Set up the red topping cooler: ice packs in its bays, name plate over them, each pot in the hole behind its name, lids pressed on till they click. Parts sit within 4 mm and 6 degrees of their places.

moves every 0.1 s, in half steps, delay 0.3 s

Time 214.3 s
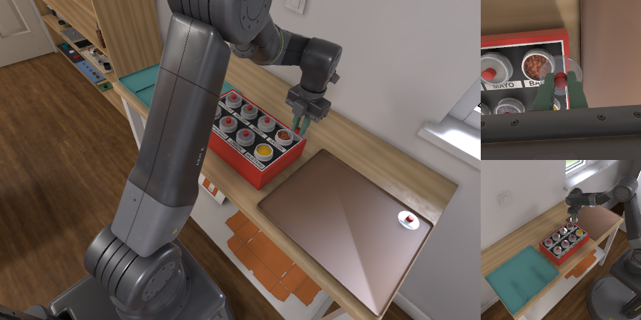C551 R551639394500600500569500428016e495532337

hold
hold
hold
hold
hold
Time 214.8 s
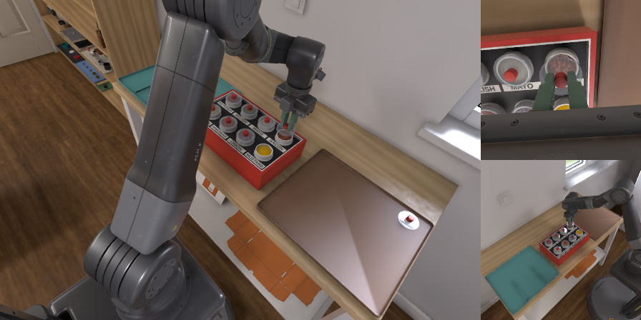C551 R547642397500600500569500428016e495533340

R500498496
hold
R500500496
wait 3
R500514498
R500528500
R500530500
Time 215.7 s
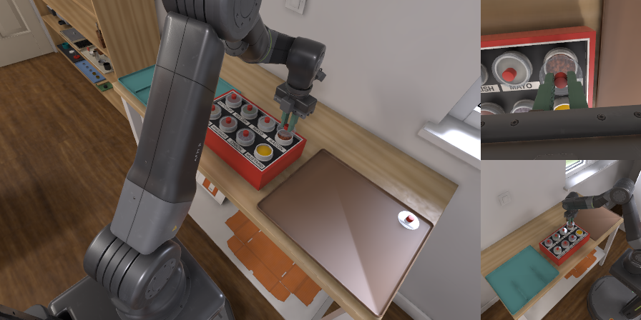C551 R547642397500600500569500428016e495533340

R498520498
R498508498
hold
hold
R500506498
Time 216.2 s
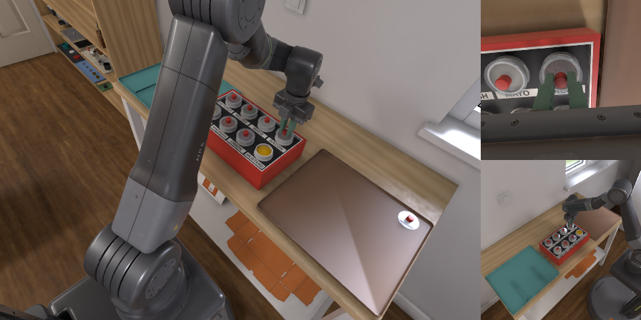C551 R547648397500600500569500428016e496535342

R500512498
R500516498
R500522498
hold
hold
R500510498
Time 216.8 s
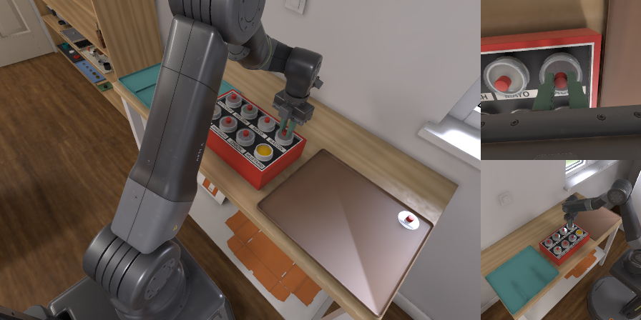C551 R548649397500600500569500428016e497536343

R500502498500500500514
R500500498
hold
hold
R498494496
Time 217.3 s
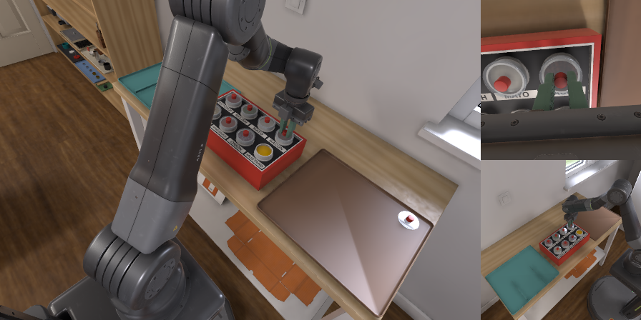C551 R548649397500600500569500428016e496535343

R498478496
R502460496
R516440488
R536432474
R560454457
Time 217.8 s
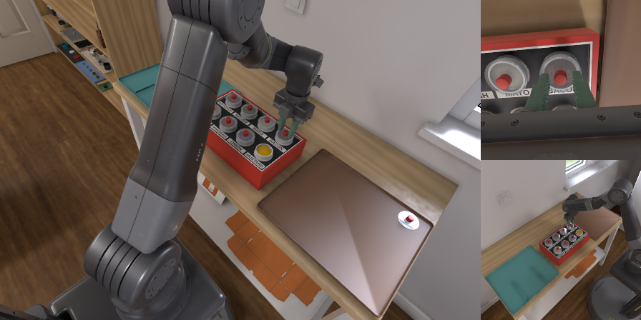C551 R548645397500600500569500428030e495534341

R579486445
R587508439
R587516437
R585520437
R585520439
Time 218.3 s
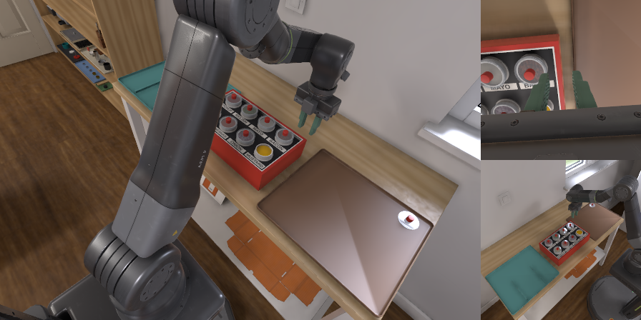C551 R565637386500600501569501428030e502533334

R585520441
R587520441
R587522439
R585522439
R585520439
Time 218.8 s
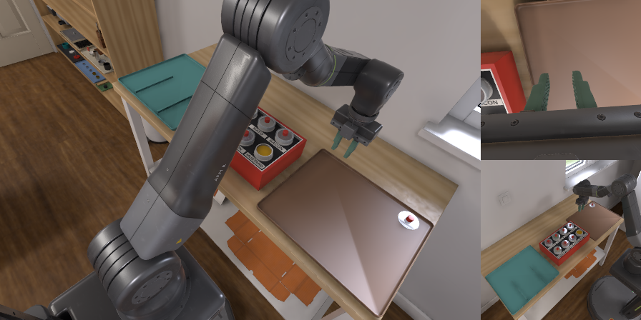C551 R588642370500600500569501428030e517539331

R585520441
R585520441
R585520441
R583520441
R583524441
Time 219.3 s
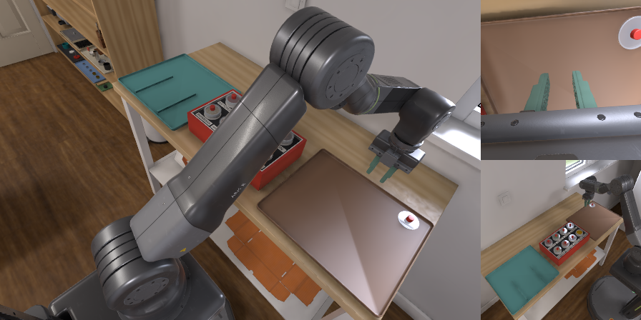C551 R612648354500600500569501428030e533549327

R581530443
R575536447
R550538465
R522534484
R504518496
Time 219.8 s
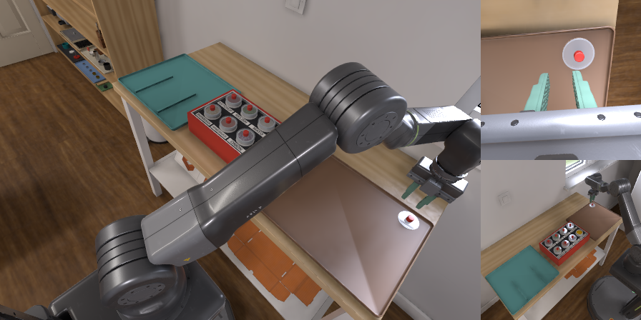C551 R635656339499600500569501428030e549566322

R498506498
hold
hold
hold
hold
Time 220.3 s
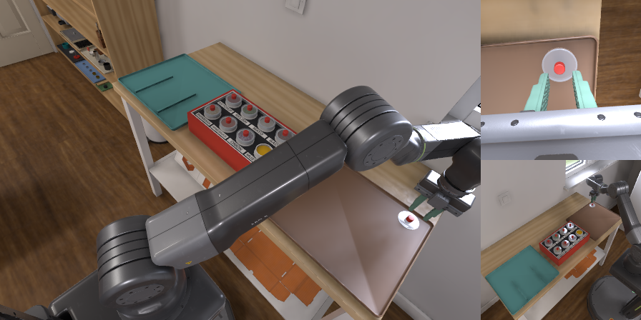C551 R638661336500600500569500428030e552570321

R496498502
R494498504
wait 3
R498508500
R498520500
R498532500
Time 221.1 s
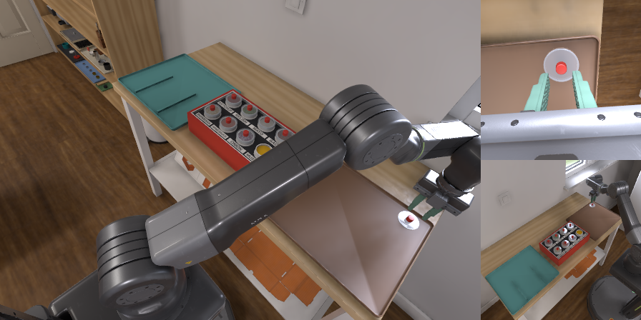C551 R637661337500600500569500428030e552570321

R498538500
R496534500
R496522500
R498508500
hold
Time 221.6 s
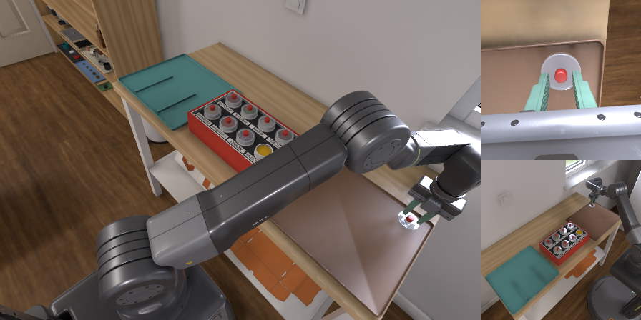C551 R637670337500600500569500428030e554574322

hold
R496498500500500500478
hold
hold
R498498500
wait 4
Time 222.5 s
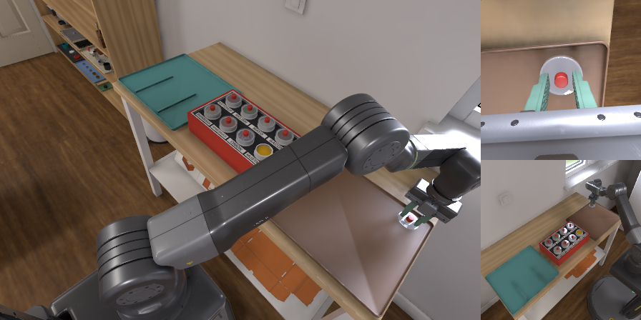C551 R637671337500600500569500428030e554574322

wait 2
R490482502
R480466506
R450454521
R420456533
R404460539
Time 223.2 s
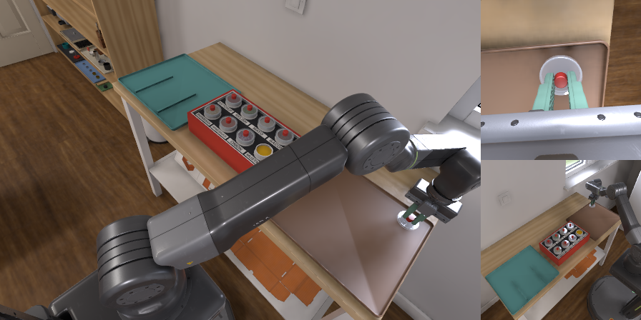C551 R636669337500600500569500428016e552571322

R402468537
R402470537
R400470539
R400470539
R400472539
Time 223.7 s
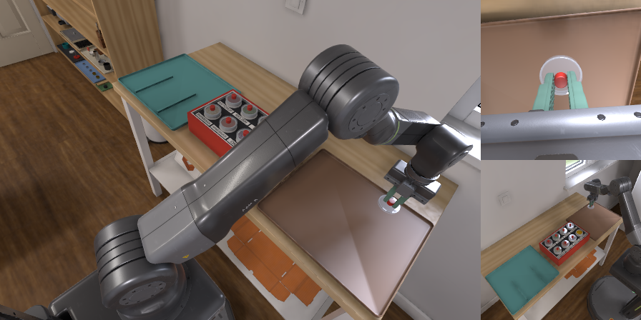C551 R615659346500600500569500428016e536551325

R400472539
R400472539
R402470539
R402472539
R400472539
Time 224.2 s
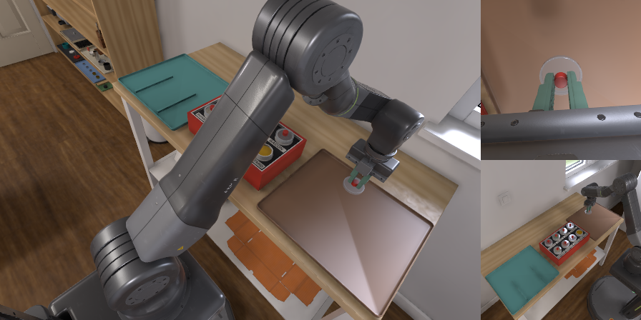C551 R589652357500600500569500428016e518537327

R400472539
R402472537
R402472537
R402472539
R402474539
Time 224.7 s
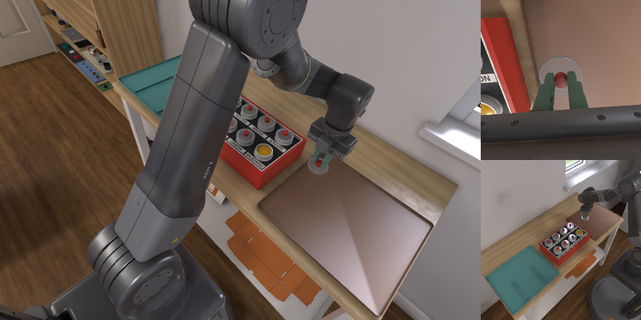C551 R562645367500600500569500428016e500528327

R400480537
R406490535
R434508525
R468522512
R490520502
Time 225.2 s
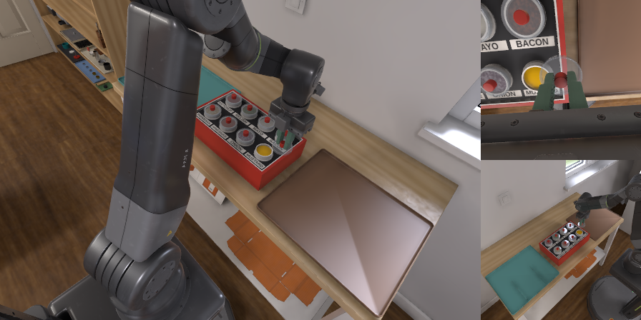C551 R536639378500600500569500428016e485523325

hold
hold
hold
hold
hold
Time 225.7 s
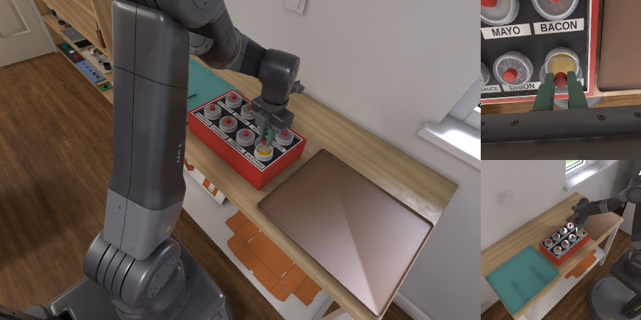C551 R529642380500600500569500428016e484523327

R502500498
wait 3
R500514498
R500530498
R500530498
R500520498
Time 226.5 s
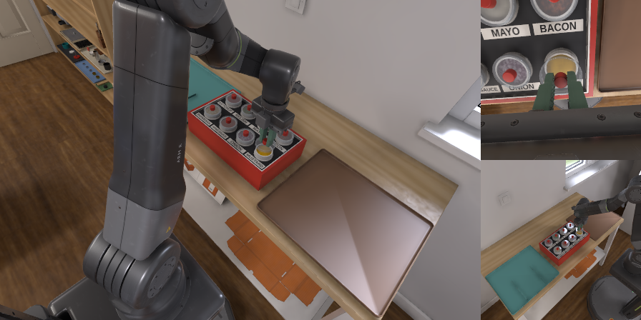C551 R530642380500600500569500428016e484524327

hold
hold
hold
R500506498
R500512498
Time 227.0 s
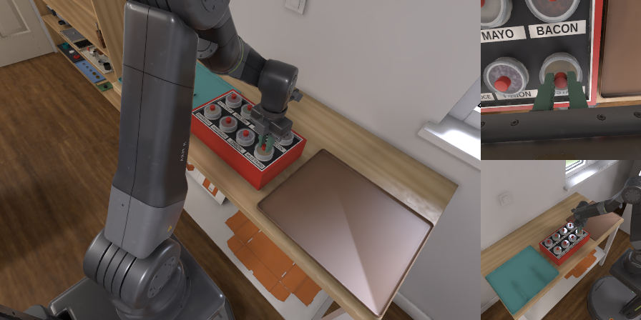C551 R530648380500600500569500428016e486525330

R500514498
R500518498
R500520498
hold
hold
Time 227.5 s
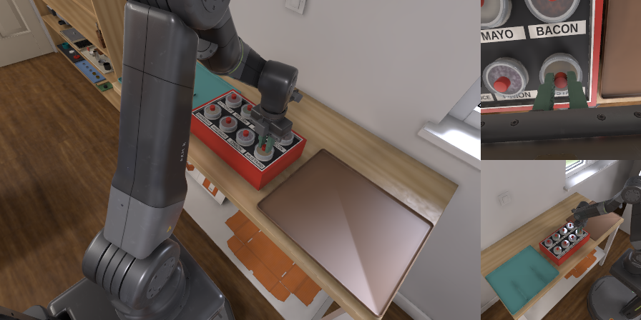C551 R530649380500600501569501428016e486526331

R500510498
R500502498498500500514
R500500498
hold
hold
hold
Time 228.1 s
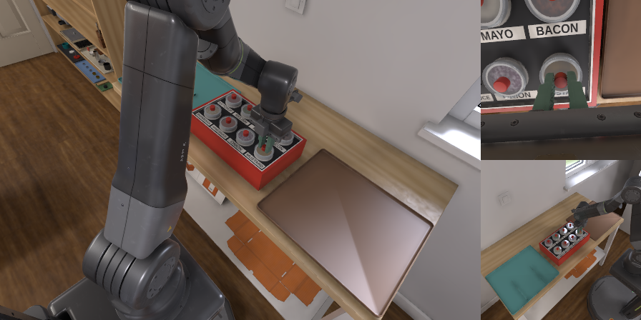C551 R530649380500600500569500428016e486526331

hold
R498496498
R498484498
R498468500
R492446506
R484428516
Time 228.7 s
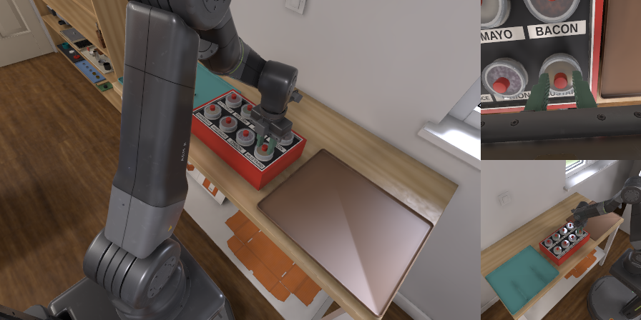C551 R530649380500600500569500428030e486525330

R474422528
R466424538500500500530
R462432542
R462440542
R470468532
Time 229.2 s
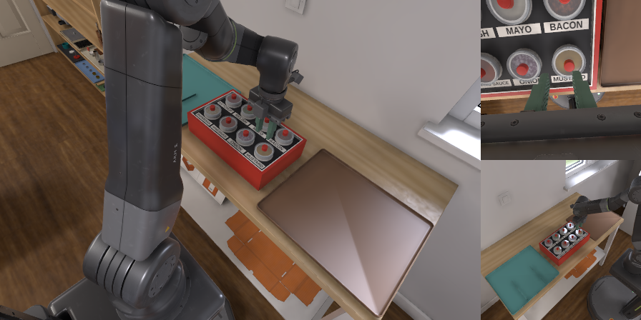C551 R526632385500600500569500428030e479521323

R480492520
R492504508
hold
hold
hold
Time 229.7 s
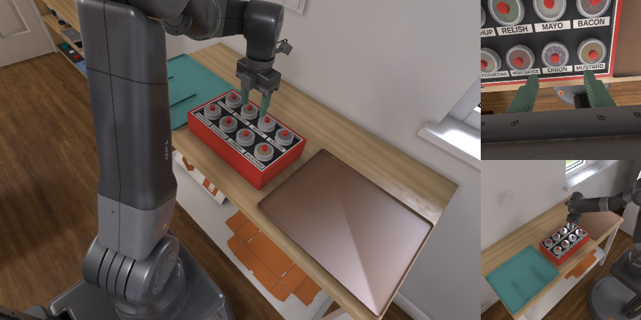C551 R518623394500600500569500428060e476521324

R498498498
hold
hold
hold
hold
hold
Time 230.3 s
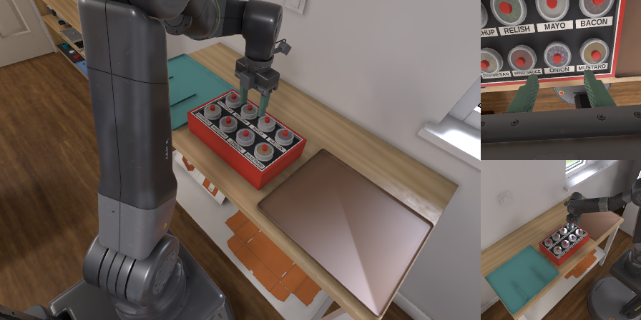C551 R518623394500600500569500428060e476521324

hold
hold
hold
hold
hold
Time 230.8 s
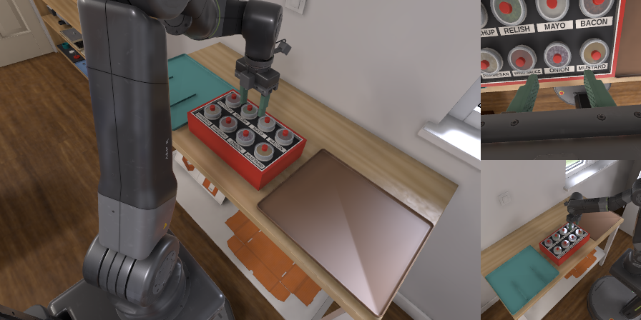C551 R518623394500600500569500428060e476521324

hold
hold
hold
hold
hold
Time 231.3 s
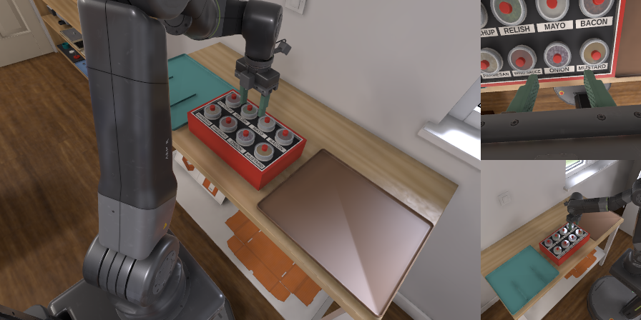C551 R518623394500600500569500428060e476521324

done
